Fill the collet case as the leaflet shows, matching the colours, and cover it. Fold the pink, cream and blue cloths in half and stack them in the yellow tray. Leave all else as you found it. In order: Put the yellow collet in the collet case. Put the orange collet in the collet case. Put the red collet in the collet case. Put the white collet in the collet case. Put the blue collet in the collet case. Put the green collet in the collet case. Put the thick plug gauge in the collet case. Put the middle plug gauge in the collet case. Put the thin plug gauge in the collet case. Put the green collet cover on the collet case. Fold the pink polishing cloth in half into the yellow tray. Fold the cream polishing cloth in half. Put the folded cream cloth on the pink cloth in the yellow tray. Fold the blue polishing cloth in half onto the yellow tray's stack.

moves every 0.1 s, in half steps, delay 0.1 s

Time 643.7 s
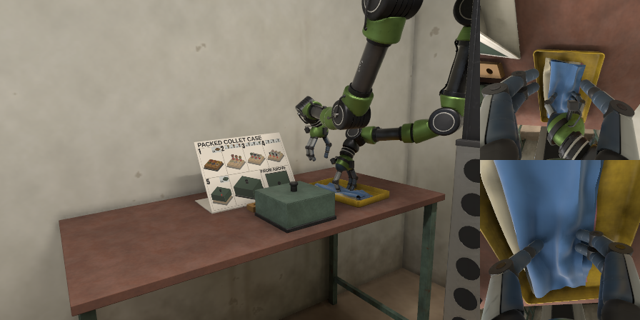C511 R610610617502600501585498552052t500464645i512534646m488532646e688535570 L587577641500600500587500550064t500541646i512460647m488460646e594523549

R514502504t500489500i500513500m500515500
R511494503t500489499i500514499m500515499
R509484502t500488499i500514499
R504472499t500492499i500503500m500499500
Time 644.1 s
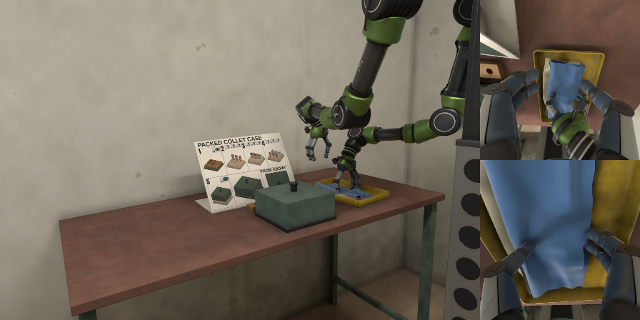C511 R612610618500600500585500552081t500451645i512549646m488550646e689535570 L588577641500600500587500550064t500541646i512460647m488460646e594523549

R502464499t500498501i500499501m500498501
R502456499t500503501i500496501
R502452499t500502501i500500501m500502501
R502450499499500498500m500502500
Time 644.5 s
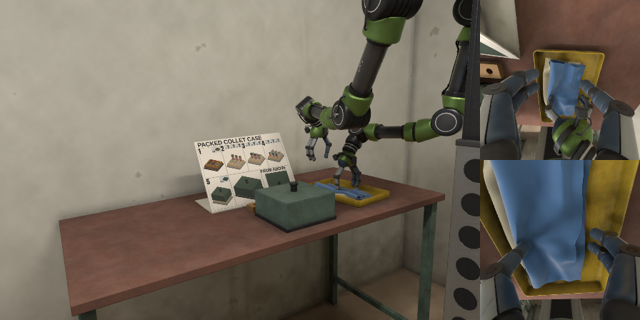C511 R612605618500600500585500553089t500445645i512552646m488551646e690535569 L588577641500600500587500550064t500541646i512460647m488460646e594523549

R502452499i500501500
R502456499
R501462498
R501472498
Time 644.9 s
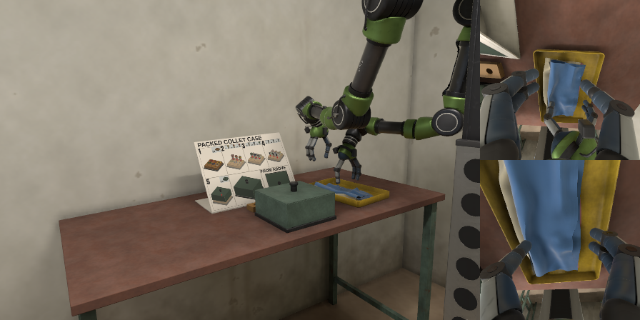C511 R612597618500600500585500552090t500446645i512553647m488553646e691535569 L588577641500600500587500550064t500541646i512460647m488460646e594523549

R501480498
R499488498
hold
hold
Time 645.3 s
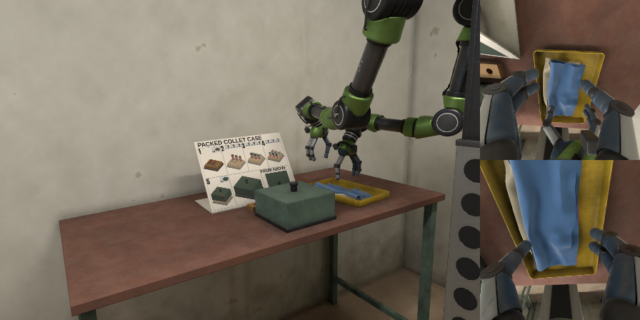C511 R612594618500600500585500552090t500446645i512553647m488553646e691535569 L588577641500600500587500550064t500541646i512460647m488460646e594523549

hold
R512484497502498501500 L497480488502502501500t500502500i500499500m500499500
R524468495505498503500m500499500 L493462475t500503500i500497500m500497500
R541450492507498504500 L488442451507504504500t500503500
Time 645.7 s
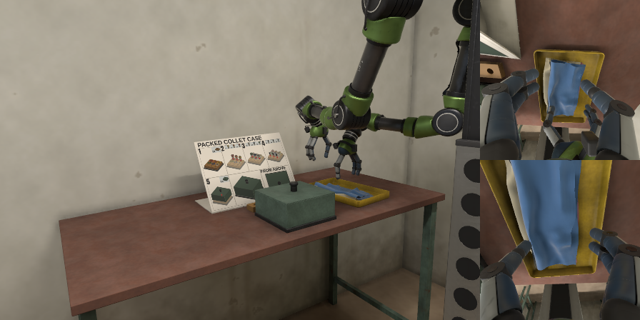C511 R613592618500600500585500553090t500446645i512553647m488553646e691535568 L587575641500600500587500549065t500542646i512460647m488460646e594523548

R555438490510498505500 L487436427510504505500t500503500i500497500m500497500
R570438490510498507500 L491444405510504505500i500498500
R581444491512496507500 L494458389510504505500t500502500i500497500m500497500
R588454493512496507500 L498472382510504507500t500502500i500498500m500498500
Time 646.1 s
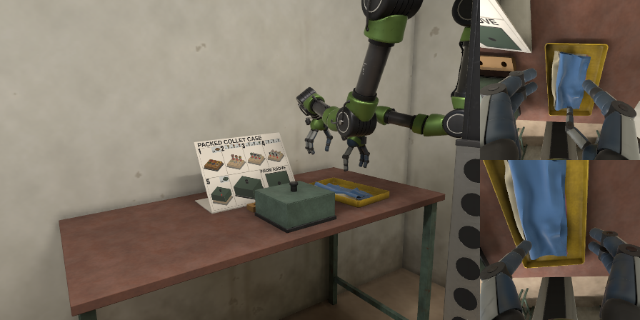C511 R622583617496600505584500554090t500446645i512553647m488553646e697536563 L585566630497600506588500547071t500545646i512457647m488457646e595528539

R593462496512496507500 L499482377512504507500t500502500i500498500m500498500
R594468495512496507500 L501488377512504507500
R596470495513496509500 L501488377512504507500t500502500i500498500m500498500
R598472494513496509500 L503488376510504507500
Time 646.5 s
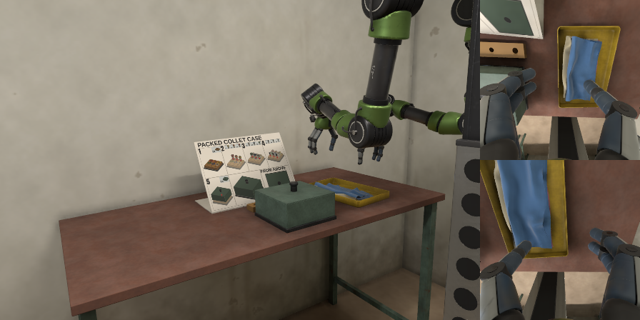C511 R637577617492599512583500556090t500446645i512553647m488553646e706536553 L585563610494599513589499545075t500547646i512455647m488455646e600534520

R598472494513496509500 L503488376510502507500t500502500i500498500m500498500
R593474496512498507500 L503490384510502505500
R584476496512498505500 L502490395510502505500i500498500m500498500
R568482497509498503500 L502492414507502504500t500501500i500499500
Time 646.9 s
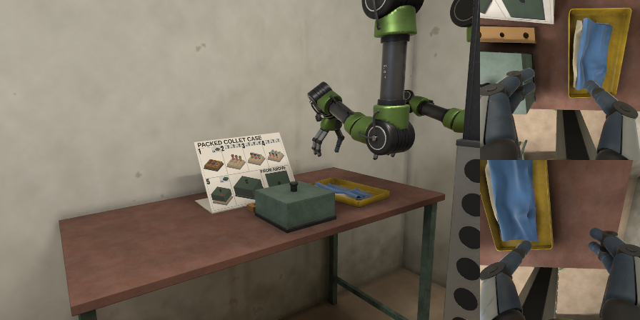C511 R652573616486597519582501557090t500446645i512553647m488553646e710534540 L585561591491597520590500544078t500548646i512453647m488453647e607536500

R551486497507498504500 L501494433506502505500m500499500
R532492497 L502496458
R516496499
hold
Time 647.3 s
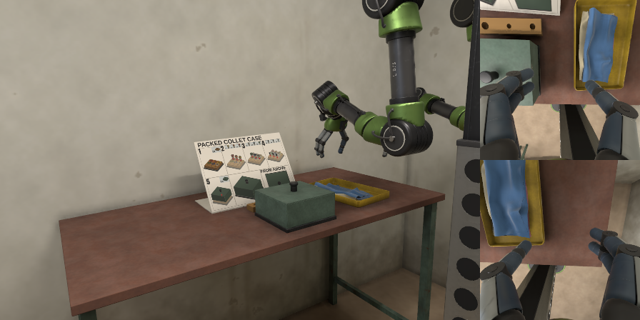C511 R660570616483596522581500558090t500446645i512553647m488553646e709532533 L585560581489597524590500543080t500549646i512452647m488452647e613535489

L499500498500500500500
hold
hold
hold
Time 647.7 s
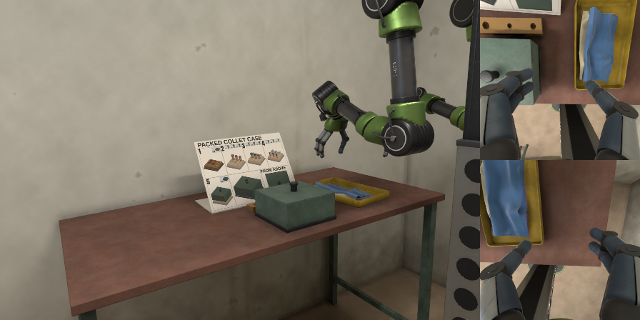C511 R660570616484596522581500558090t500446645i512553647m488553646e708532533 L585560581489597524590500543080t500549646i512452647m488452647e613535488

hold
hold
hold
hold
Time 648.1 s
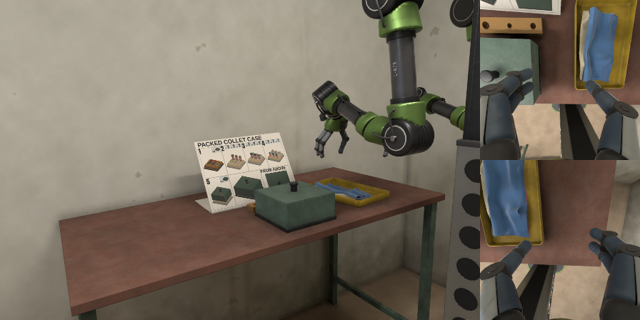C511 R660570616484596522581500558090t500446645i512553647m488553646e708532533 L585560581489597524590500543080t500549646i512452647m488452647e613535488

hold
hold
hold
hold
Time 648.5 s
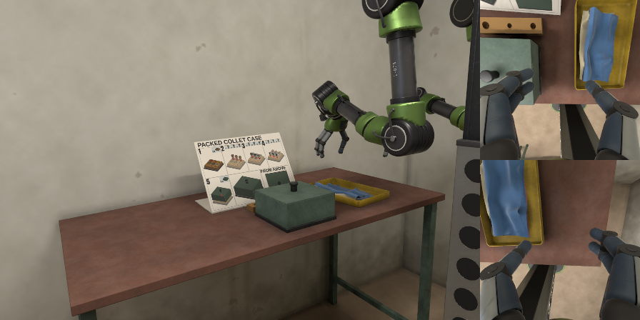C511 R660570616484596522581500558090t500446645i512553647m488553646e708532533 L585560581489597524590500543080t500549646i512452647m488452647e613535488

done
